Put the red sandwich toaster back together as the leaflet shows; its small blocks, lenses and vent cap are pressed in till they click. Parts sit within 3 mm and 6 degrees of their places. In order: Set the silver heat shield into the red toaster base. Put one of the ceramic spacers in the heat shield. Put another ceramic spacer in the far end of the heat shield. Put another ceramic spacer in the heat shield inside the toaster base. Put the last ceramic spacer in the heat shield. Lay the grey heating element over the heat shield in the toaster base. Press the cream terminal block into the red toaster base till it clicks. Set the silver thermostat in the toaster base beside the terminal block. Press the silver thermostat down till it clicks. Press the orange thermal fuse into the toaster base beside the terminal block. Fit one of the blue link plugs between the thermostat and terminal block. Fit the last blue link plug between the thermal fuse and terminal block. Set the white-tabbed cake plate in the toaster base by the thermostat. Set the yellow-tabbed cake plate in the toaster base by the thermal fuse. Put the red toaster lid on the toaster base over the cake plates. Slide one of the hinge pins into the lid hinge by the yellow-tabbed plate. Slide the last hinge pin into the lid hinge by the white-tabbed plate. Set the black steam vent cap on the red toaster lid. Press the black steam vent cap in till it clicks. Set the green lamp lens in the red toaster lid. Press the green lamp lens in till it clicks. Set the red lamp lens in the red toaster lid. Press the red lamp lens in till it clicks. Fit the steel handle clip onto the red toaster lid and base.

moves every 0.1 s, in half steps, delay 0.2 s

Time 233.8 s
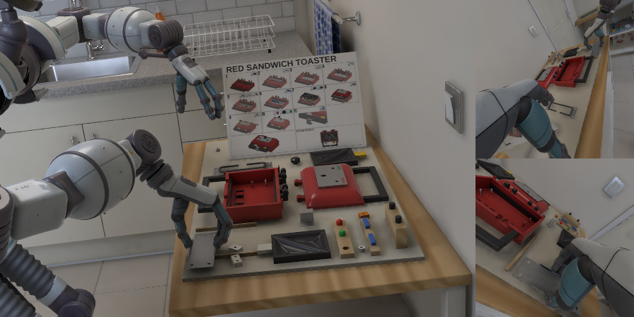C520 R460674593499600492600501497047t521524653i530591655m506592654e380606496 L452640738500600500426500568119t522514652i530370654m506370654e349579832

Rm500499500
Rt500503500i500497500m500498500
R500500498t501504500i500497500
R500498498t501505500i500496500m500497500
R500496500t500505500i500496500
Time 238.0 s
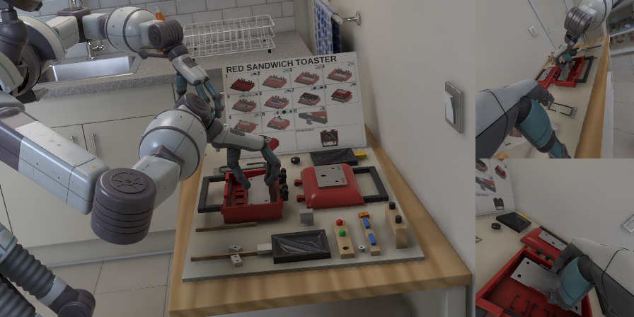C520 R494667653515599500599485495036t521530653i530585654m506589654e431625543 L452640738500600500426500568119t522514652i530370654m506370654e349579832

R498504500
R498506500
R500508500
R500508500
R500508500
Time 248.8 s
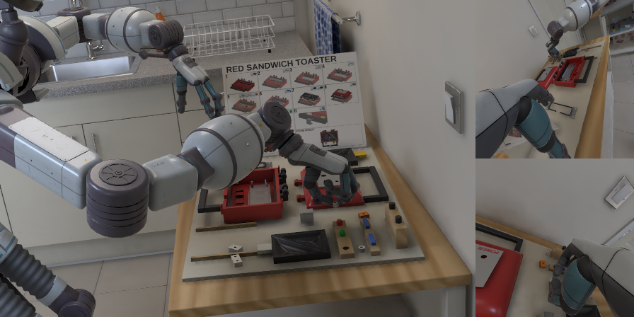C520 R538668611511599496593489465000t524543634i528569636m508555584e430618537 L452640738500600500426500568119t522514652i530370654m506370654e349579832

R400500523500468500500e452490444
R398502524500466502500e452492448
R398504526502466504500e451494452
R406502527502466502500e457492461
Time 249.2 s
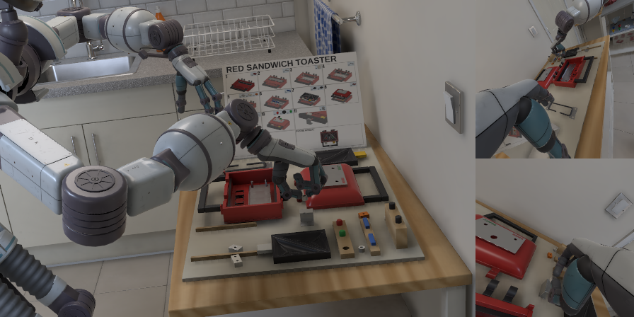C520 R519665615512599498598488485000t524543634i528569636m508555584e421616526 L452640737500600500426500568119t522514652i530370654m506370654e349579832

R415502532502468502500e466492469
R428502545502472502500
R442504556500478502500
R462512549500484502500
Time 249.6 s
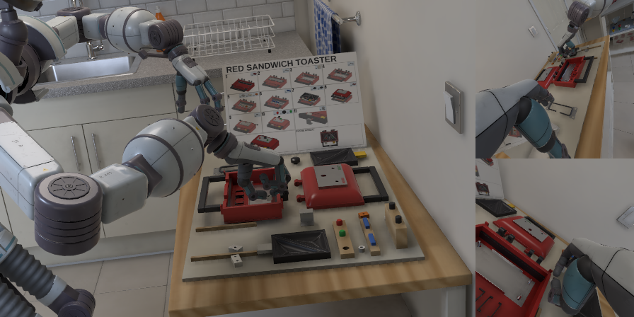C520 R499665621512599500599488510000t524543634i528569636m508555584e412615517 L452640738500600500426500568119t522514652i530370654m506370654e349579832

R484520533500490502500
R495514514
R500504504502498500500
hold
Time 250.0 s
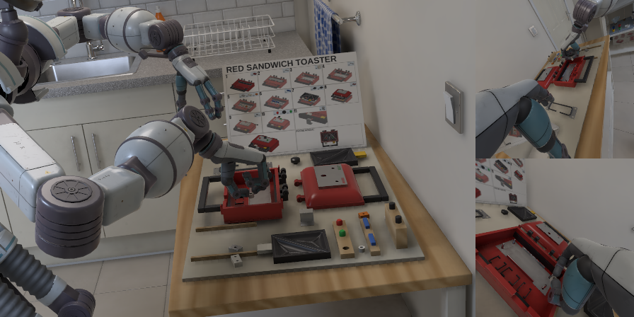C520 R490668631511599501597489522000t524543634i528569636m508555584e412617519 L452640738500600500426500568119t522514652i530370654m506370654e349579832

hold
hold
R498510500
R498518498500500502500
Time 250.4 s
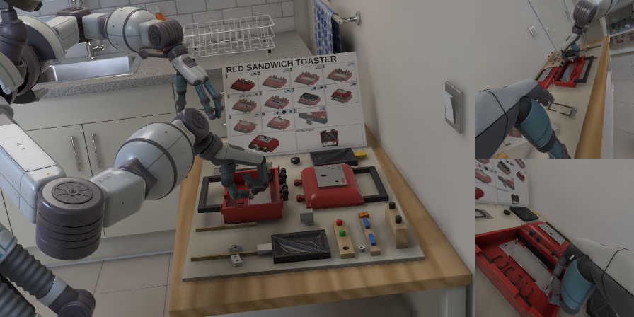C520 R490668632511599502597489523000t524543634i528569636m508555584e412618519 L452640738500600500426500568119t522514652i530370654m506370654e349579832

R498520498
R498518498
R498512498
hold
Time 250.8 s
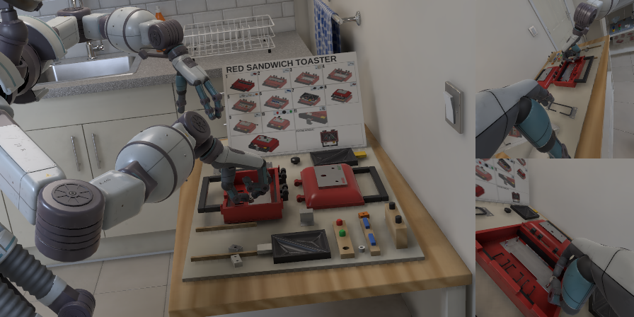C520 R490671631510599502597490523000t524543634i528569636m508555584e412619519 L452640738500600500426500568119t522514652i530370654m506370654e349579832

Rt502504498i500497499m500500499
hold
hold
R500500500500498500500
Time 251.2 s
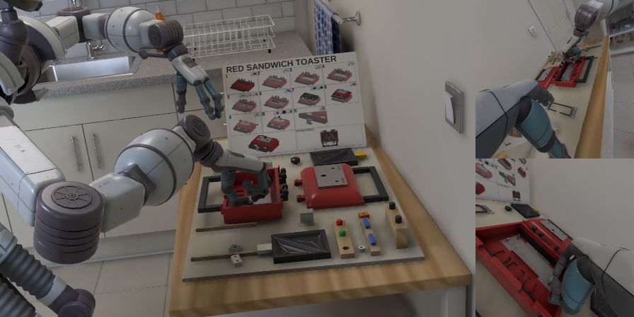C520 R489673631510599502597490523000t524543634i528569636m508555584e411620519 L452640738500600500426500568119t522514652i530370654m506370654e349579832

hold
R502502500
R502504500
R500504500e502494498
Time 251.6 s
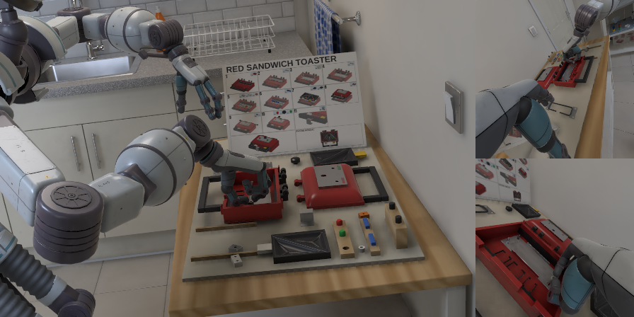C520 R489673631510599502597490524000t525543633i527570636m508555583e411619518 L452640738500600500426500568119t522514652i530370654m506370654e349579832

R500504500
R500506500
R500510500
R500508500
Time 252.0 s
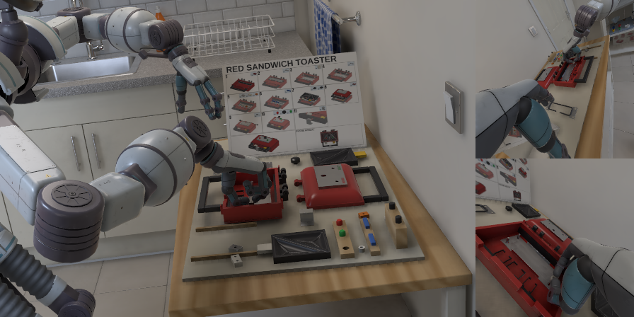C520 R490673631510599502597490524000t525543633i527570636m508555583e411619518 L452640738500600500426500568119t522514652i530370654m506370654e349579832

R500504500t499503499
hold
hold
Rt500502499i500498499
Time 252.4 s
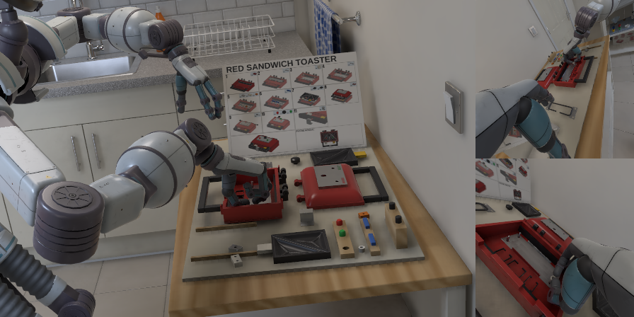C520 R490675631510599502597490524000t525543633i527570636m508555583e411619519 L452640738500600500426500568119t522514652i530370654m506370654e349579832

Rt501500500i500501500
Rt501499500
hold
Rt500497500i500504500m500500502
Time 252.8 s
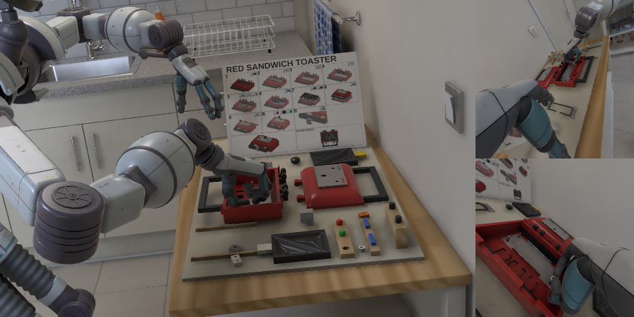C520 R490675631510599502597490524000t524543634i527570636m508555583e411619519 L452640738500600500426500568119t522514652i530370654m506370654e349579832

Ri499505500m500500506
Ri499504499m500500507
Rt499501499m500500506
Rt499501500
